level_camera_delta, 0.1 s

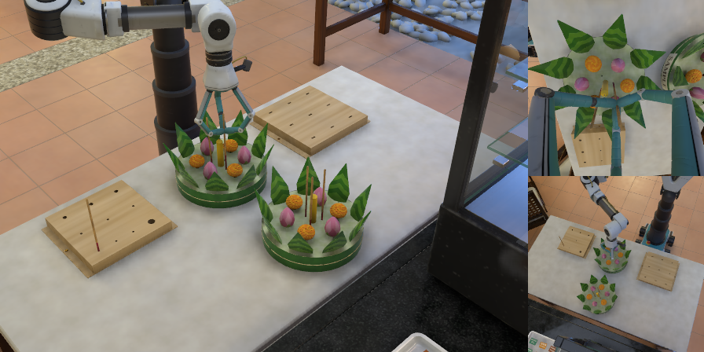R -104 921 1308, 2 100 -10, 21 -10 -97, 0, tips 0 -5 167, 6 4 167, -5 4 167. Base. Camera 1056, -1 62 78, 100 1 0

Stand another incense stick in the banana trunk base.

R499507500t500503499i492496495m508497496 B500500500
